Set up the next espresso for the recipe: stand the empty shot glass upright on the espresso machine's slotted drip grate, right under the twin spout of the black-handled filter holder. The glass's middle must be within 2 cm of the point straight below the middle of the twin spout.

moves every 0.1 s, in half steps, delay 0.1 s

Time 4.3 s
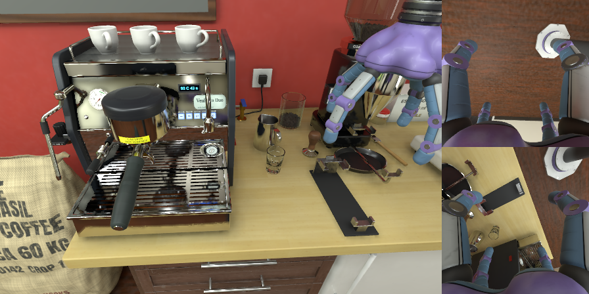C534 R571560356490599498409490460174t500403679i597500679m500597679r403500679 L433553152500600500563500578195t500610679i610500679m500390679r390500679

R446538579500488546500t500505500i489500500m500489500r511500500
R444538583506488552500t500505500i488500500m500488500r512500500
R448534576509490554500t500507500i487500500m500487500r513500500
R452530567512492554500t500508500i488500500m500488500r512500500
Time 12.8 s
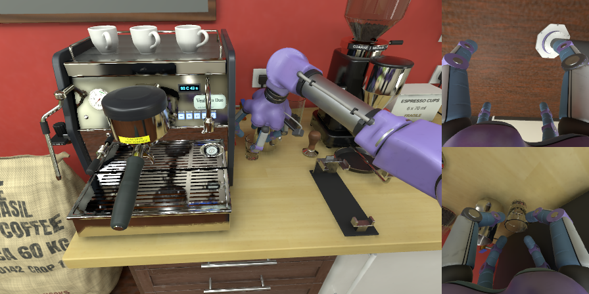C534 R527604415483591537402480504067t500457678i543500679m500543679r457500679 L433553152500600500563500578195t500610679i610500679m500390679r390500679

R500512500
R500512500
R500512500
R500512500
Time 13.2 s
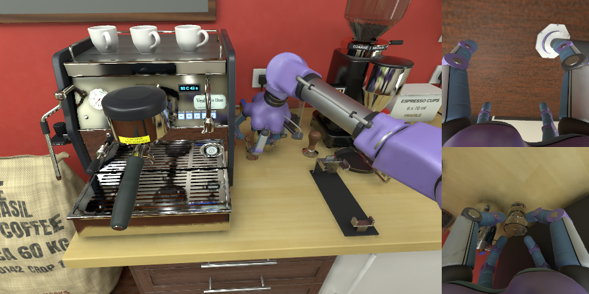C534 R527606415483591537402480504067t500457678i543500679m500543679r457500679 L433553152500600500563500578195t500610679i610500679m500390679r390500679

R500512500
R500512500
R500512500
R500508500
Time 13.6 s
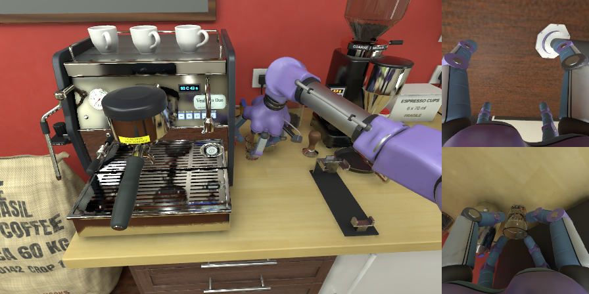C534 R527609415483591537402480504067t500457678i543500679m500543679r457500679 L433553152500600500563500578195t500610679i610500679m500390679r390500679

R500504500
hold
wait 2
Rt500504500i495500500m500495500r504500500
hold
